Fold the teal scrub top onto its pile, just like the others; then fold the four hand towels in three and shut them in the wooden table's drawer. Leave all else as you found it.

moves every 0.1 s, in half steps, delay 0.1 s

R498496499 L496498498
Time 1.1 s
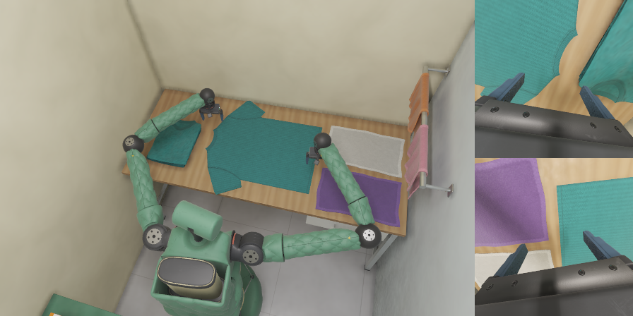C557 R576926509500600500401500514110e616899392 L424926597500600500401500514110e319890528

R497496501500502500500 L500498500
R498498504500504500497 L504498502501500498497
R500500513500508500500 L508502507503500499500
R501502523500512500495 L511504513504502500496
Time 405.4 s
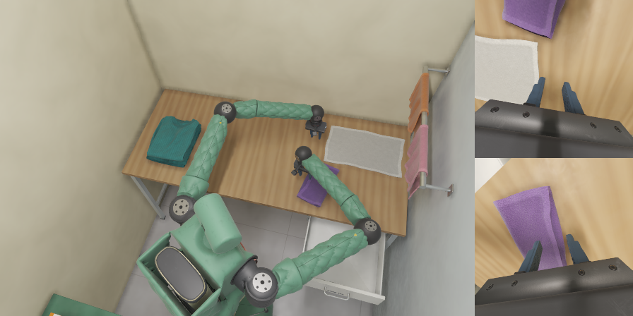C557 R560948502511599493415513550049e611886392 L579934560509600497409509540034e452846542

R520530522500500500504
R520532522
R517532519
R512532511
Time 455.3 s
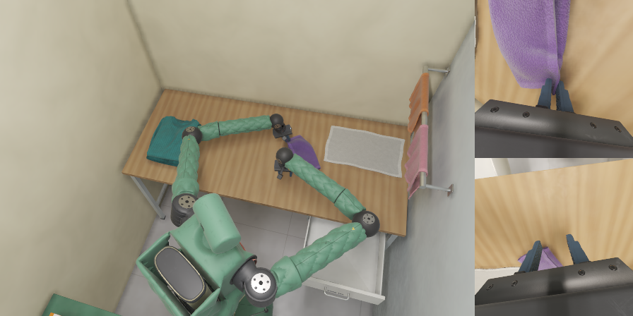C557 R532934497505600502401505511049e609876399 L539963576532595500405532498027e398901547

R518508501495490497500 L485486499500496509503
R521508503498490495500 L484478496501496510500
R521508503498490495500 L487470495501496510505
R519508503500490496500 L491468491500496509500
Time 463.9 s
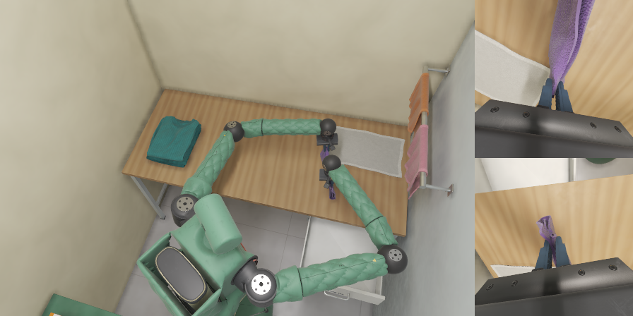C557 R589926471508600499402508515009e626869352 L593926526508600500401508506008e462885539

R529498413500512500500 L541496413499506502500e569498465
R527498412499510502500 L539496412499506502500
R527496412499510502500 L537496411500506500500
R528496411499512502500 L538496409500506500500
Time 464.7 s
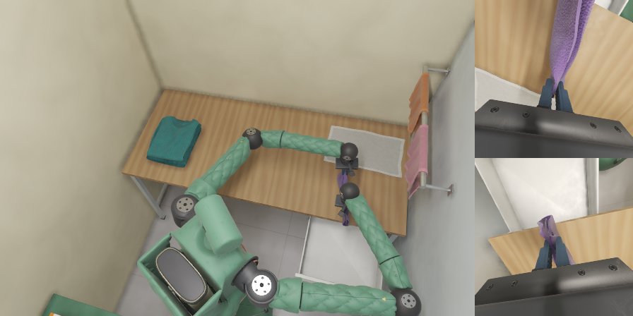C557 R604926431507600498405507530009e626869308 L612926486507600499401507514008e488884524

R526498411499512502500 L534496409500506500500
R526496411500510500500 L535498407499506502500
R526496411500510500500 L536496410499506502500
R524496410499512502500 L534496409500506500500e561498438
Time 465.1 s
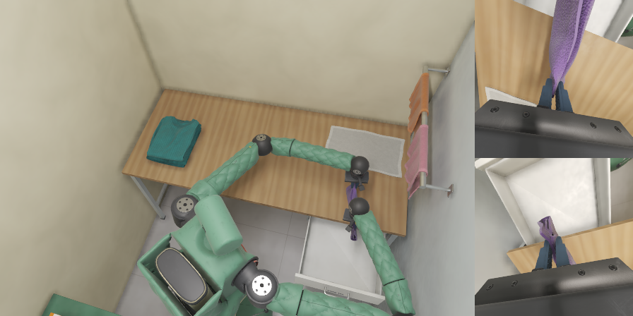C557 R611926409506600498408506538009e621869287 L622926464505600499402506519008e500885513

R524496415501512503500 L531496414500506500500
R523496421500510500500 L531496419500506500500
R523498424500510500500 L532498422503506499500
R524502427500510500500 L531502423
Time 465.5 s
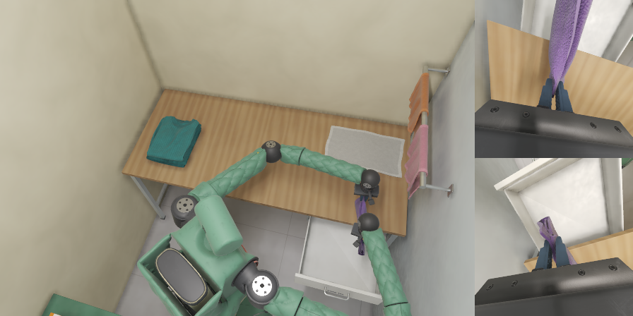C557 R617926394505600498410506543009e614870269 L629926448505600499403505522008e511884502

R524506427500508500500 L530506425503504499500e552498430
R521510427500508500500 L529512427504504497500
R521514432500508500500 L526514432504504497500
R520516438500506500500 L524516436504504497500
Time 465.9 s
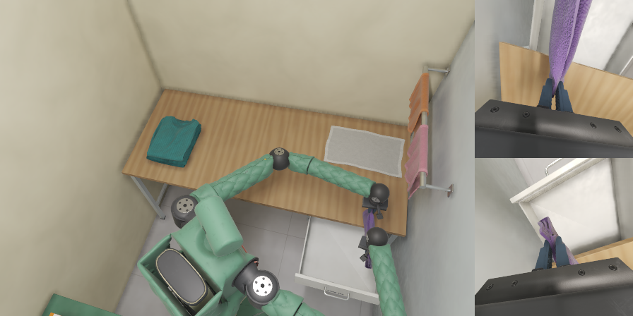C557 R623930376505600498413505548009e605870254 L637930430506600502403505525008e520884490

R516516445500506500500 L522516444
R514516453 L518516451503502499500
R513514459500506500500 L514514458503504499500e528504445
R510510465 L513510464e525498450
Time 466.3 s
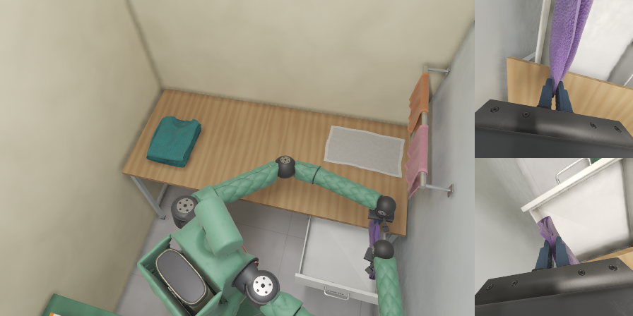C557 R627934367504600498414505551009e599870245 L641934421506600504404505526008e526885480

R507508470500504500500 L510508469501502498500
R506506476 L506506476
R503504481 L503504481503502499500
R501502489500504500500 L502502488
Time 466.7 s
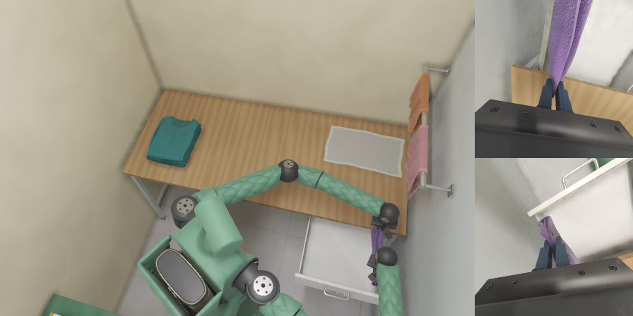C557 R629936361504600497415505552009e595870241 L644936415507600505404505527008e528885475

R501500494 L500500491
R499496497
hold
hold
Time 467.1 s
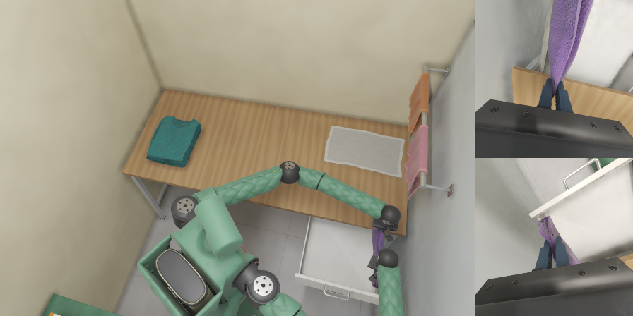C557 R629936361504600497415505553009e595870240 L644936414507600505404505527008e529885474

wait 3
R495496502 L494496503
R494496503
hold
hold
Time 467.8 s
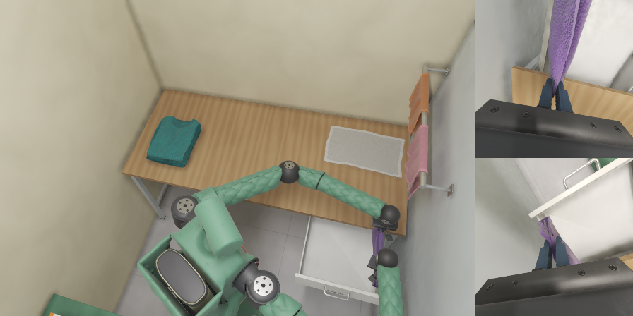C557 R629936361504600497415505553009e595870241 L644936415507600505404505527008e529885474

hold
hold
hold
hold
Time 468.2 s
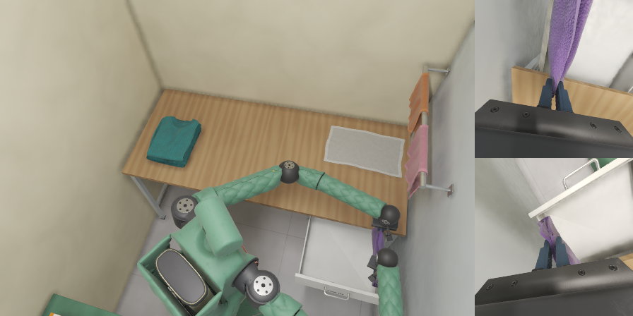C557 R629936361504600497415505553009e595870241 L644936415507600505404505527008e529885474

hold
hold
hold
hold
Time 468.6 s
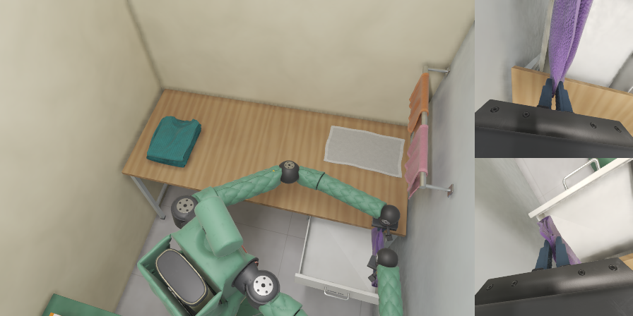C557 R629936361504600497415505553009e595870241 L644936415507600505404505527008e529885474

hold
hold
hold
hold
R496500500 L496500500
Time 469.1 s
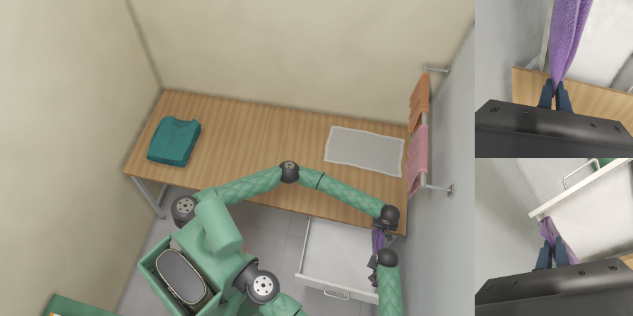C557 R629936361504600497415505553009e595870241 L644936415507600505404505527008e529885474

R495506502 L495506502
R494518503 L492516502
R491528504498500499500 L491526504
R489538503 L489540503
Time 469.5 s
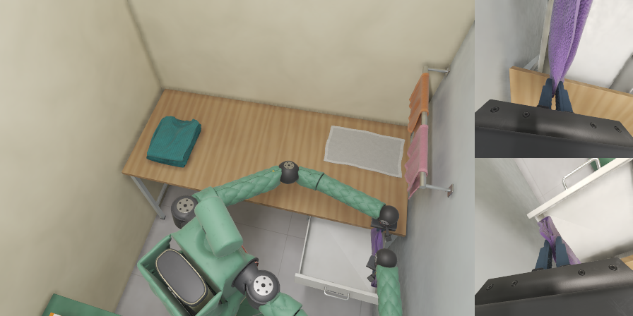C557 R628941362504600497415505552009e596871242 L643940415507600505404505527008e528887475

R488546505497502501500 L489548503
R488554505497502501500 L488554505
R488558505 L488558505e500532487
R491558504497502501500 L488560505503500499500e501528485
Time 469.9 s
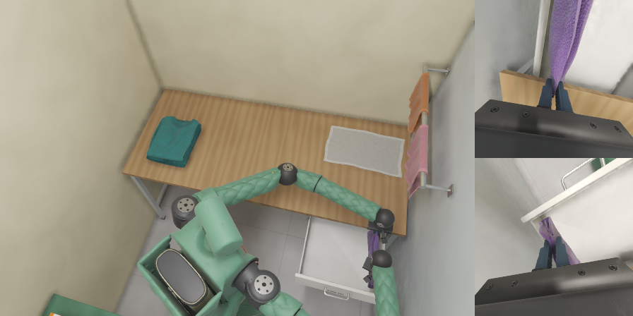C557 R626953363504600495415506552009e598872244 L641953416507600505404505527008e526894476

R491558504 L491556504e501530482
R492558502497500501500 L492556502e504536477
R493556501e520508527 L495556502e502536476
R497556501498500499500 L497556501501502498500e503534474
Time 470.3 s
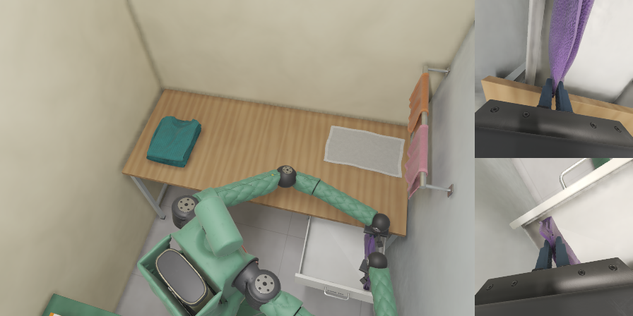C557 R625966363503600493415506552009e601875248 L640966417507600507404505527008e525900475

R500554500497500496500 L497556501500502496500e502536476
R498556499497500496500 L498556499498502495500e501536478
R498550499497498496500 L497550501498502495500
R495544502497498494500 L493546501498502495500
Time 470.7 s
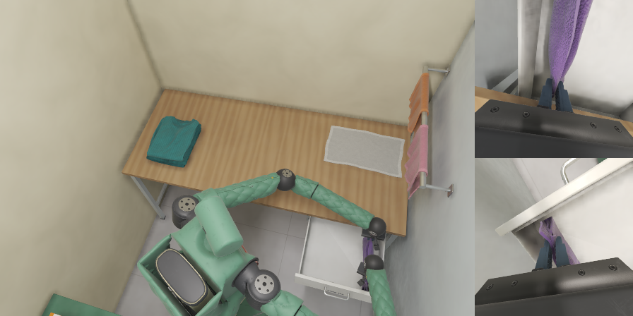C557 R625980363505599491414510550009e603877252 L640980417510599506404508528008e524907474

R486536504497498494500 L487536502499500493500
R477532505497498494500 L477532505500500491500
R468530508495496493500 L468530508500502491500
R466528511496496491500 L466526511499502493500
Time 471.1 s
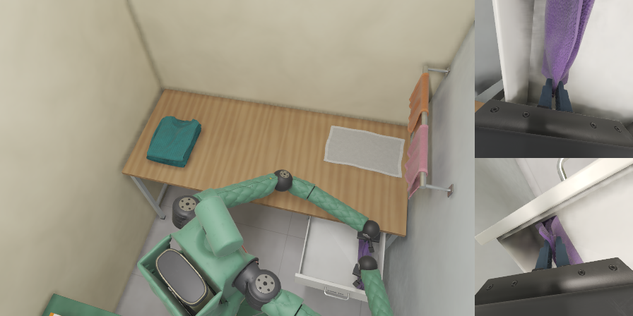C557 R620988365511599488413515548009e606880256 L635988418516599506405514528008e519913479

R466528511497496494500 L466528509498502492500e480522521
R464530508497496494500 L463530509
R463528509497494494500 L464528508498500495500
R466524509498494495500 L466526509498500495500
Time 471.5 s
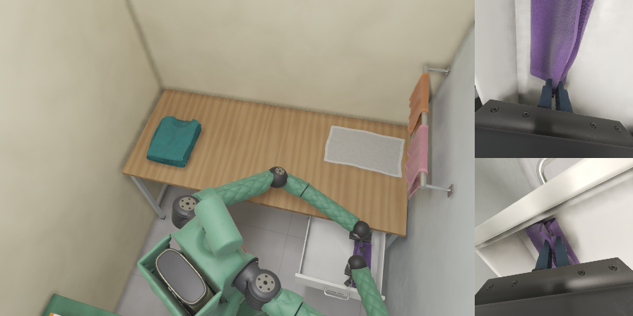C557 R613995366515598487412519544009e608883261 L628995420520598505406518528008e514917485

R466522509497496496500 L466524509498502495500
R471516507497496496500 L471516507
R477514505 L477512505497500496500
R485508503499498497500 L484508505
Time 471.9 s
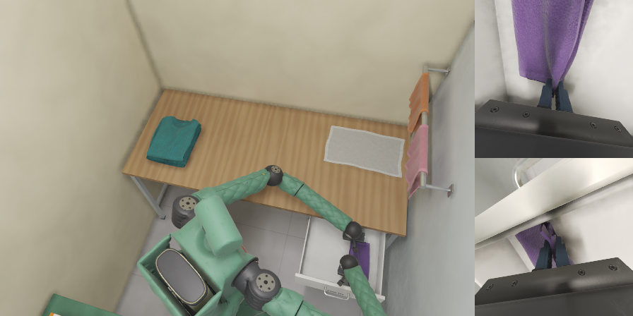C557 R608999368517598486412521542009e610886264 L623999421522597504406520529008e508920490

R490504501 L489504503
R495500502498498499500
hold
hold
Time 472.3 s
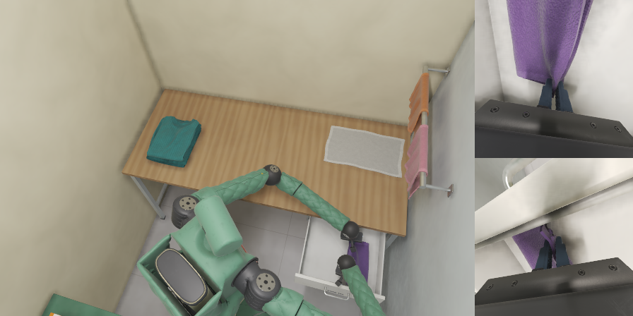C557 R607999368517597486412522541009e610887265 L622999422522597504406520528008e507921491

R498496499
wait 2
R497496501501498498504 L497496501501500498504
R496498500500500500510 L496498500501500498510
R493498501500500500503 L493498501500500500504
R492498502500500500509 L492498502500500500509
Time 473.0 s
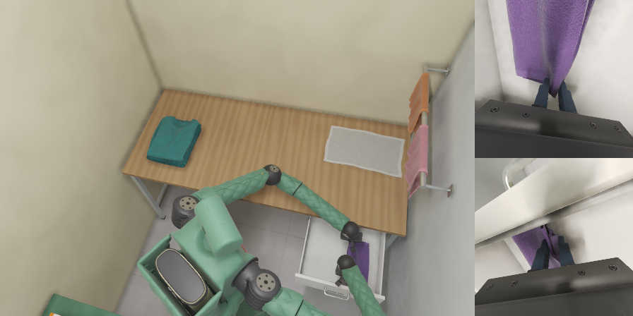C557 R607999368517598486412521541019e610887265 L621999422523597504406521528018e507921491

R486498504502500501500 L486498504500500500500e504498497
R482498504501500503521 L482498504501500503513
R477498505501500503500 L478496506
R473498508501500503500 L471498507501500503500
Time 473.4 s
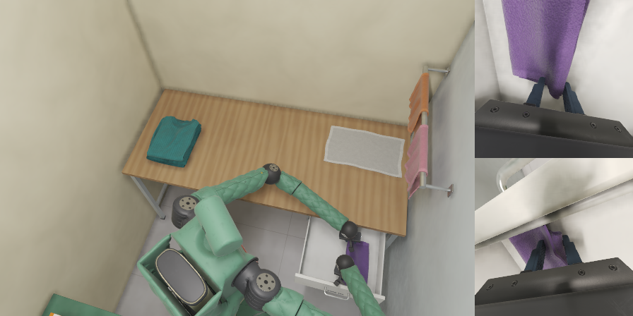C557 R604999369516598487411520542035e611887266 L619999422521598505406519528035e506920493

R467496510503500504500 L466496511502500505500
R463492509503500504500 L465492510
R468486508503500504500 L470486509500498504500
R477474505503500504500 L477476504502498505500
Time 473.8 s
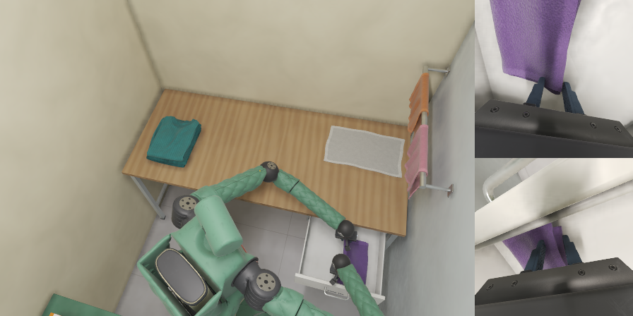C557 R597999371513598488411517542035e611888267 L612999424519598505406517528035e503920498

R485450503502500505500e499480490 L484450500501500507500e510476503
R488428500503500506500e493470480 L487426500501500507500e513464505
R491420500503500506500 L491418500499500506500e513464505
R494418499 L495416502499500506500e514464503
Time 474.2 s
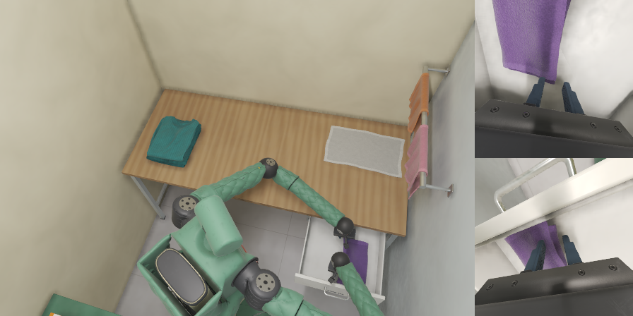C557 R594988371509599490410512542035e609883262 L609988425514599506405512528035e504913500

R499420502503500504500 L498420504499500506500e513466500
R503422504503502504500 L503422504497498505500e515468497
R508422507 L507424504e516468495
R510422508501500503500 L511422506498500504500e517466493
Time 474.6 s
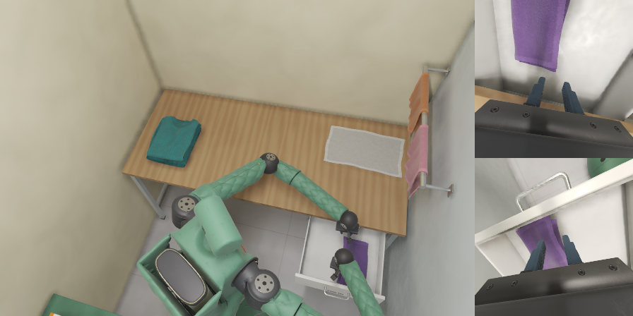C557 R595971372507599492410509543035e606878257 L609971425510599504404509527035e506905502

R511422508503500504500 L511422508497500505500e518466492
R514426508 L513424509e519468490
R514434508502500501500 L514434508499500502500e517472489
R512448507502500501500 L512448507499500502500
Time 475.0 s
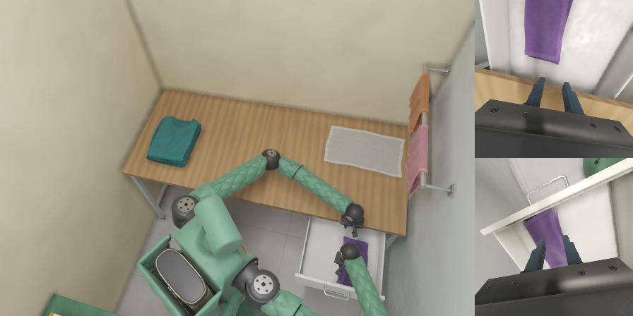C557 R598954374504600494410507543035e605874254 L613954427507600503404506527035e508897502

R509464505 L507464504499500502500
R504478502 L504476502499500502500
R499488502
hold
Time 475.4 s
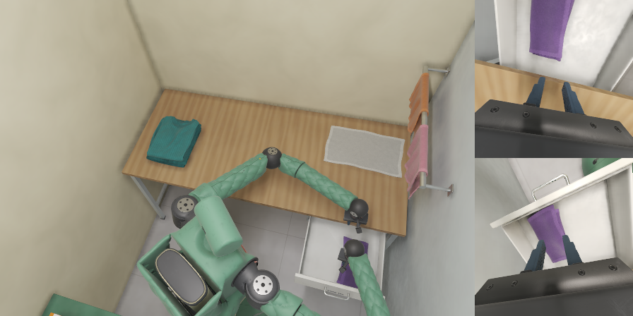C557 R600949374504600494410506543035e604873253 L615949428506600502404505527035e509894502

hold
hold
hold
B504501500
B512502500
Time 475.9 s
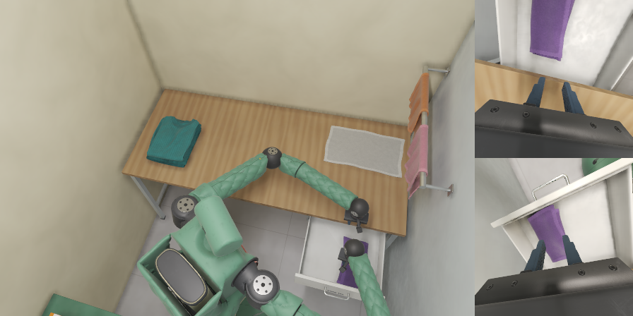C557 R600949374504600494410506543035e605873254 L615949428506600502404505527035e509894502

B519504499
R502500505 B525505499
B528505500
B529505500
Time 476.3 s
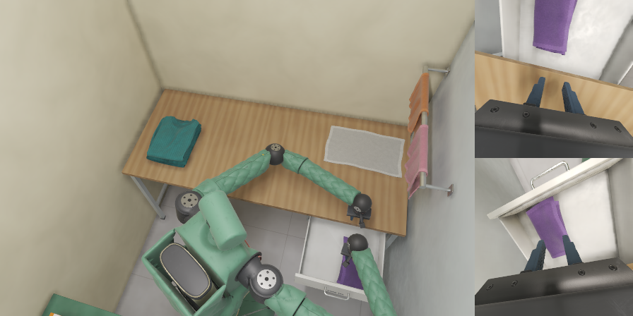C557 R608949385504600494410506543035e611873263 L622949438506600502404505527035e516895511

B526505500
B523504500
B516503500
L496494498 B509502500
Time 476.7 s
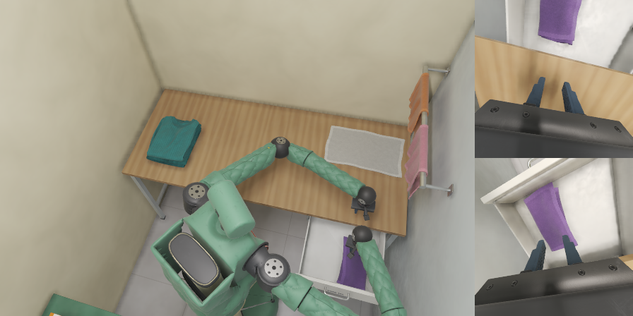C557 R612949391504600494410506543035e616873270 L627949445506600502404505527035e521894519

hold
hold
hold
hold
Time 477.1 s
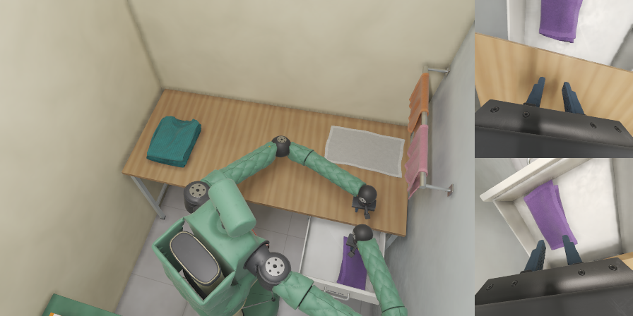C557 R612949391504600494410506543035e616873271 L627948445506600502404505527035e522894519

hold
hold
hold
hold
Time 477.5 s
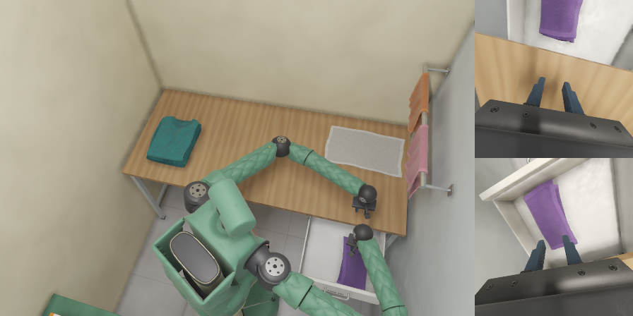C557 R612949392504600494410506543035e617873271 L627949445506600502404505527035e522894519

R495494504 L495494504
R494492511 L494492511
R492486523 L492486523
R491480534500498500500 L489480533
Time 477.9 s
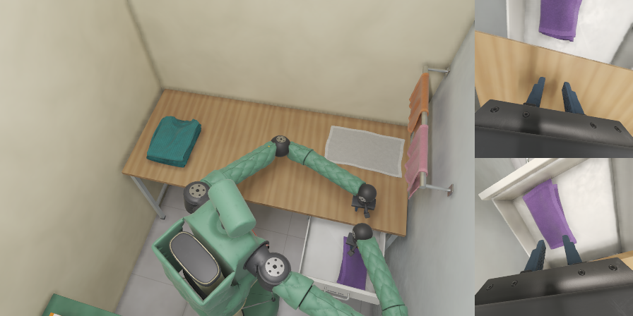C557 R612947395504600494410506543035e618873273 L626947449506600502404505527035e520894521

R488476546501498498500 L485476544498500499500
R484472558501498498500 L484472555
R480468569501498498500 L482468566498500499500
R478466577501496498500 L481466576e469484536
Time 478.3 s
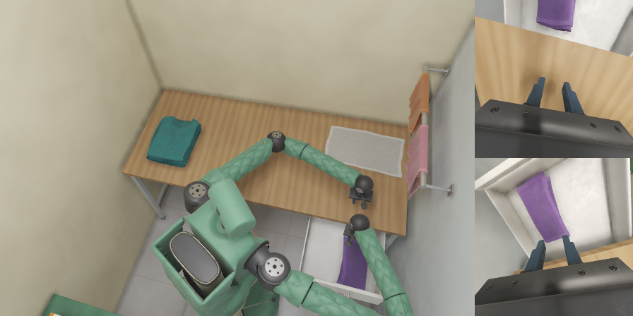C557 R609942406505600495409507542035e625874286 L624942459507600501404506527035e514892528

R480468582 L479468580498500499500e466484536
R480468587501496498500 L479468584e464484537
R481470585e537494600 L479472584
R481474585501498498500e533492598 L481472585498500499500
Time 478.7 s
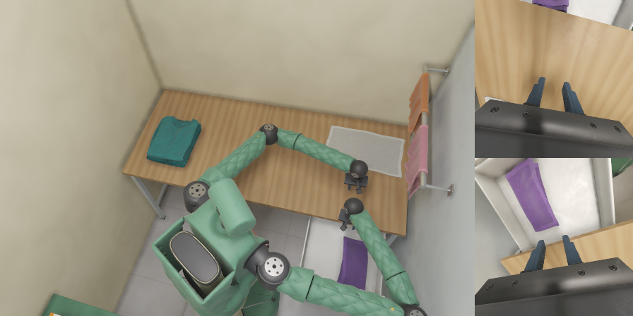C557 R604935427506600495408508539035e634873306 L619935480507600500404507527035e504887538

R480478587501496498500 L481476585
R482480588 L482480588
R482484586503496499500 L483484589498500499500
R483486589 L484486592
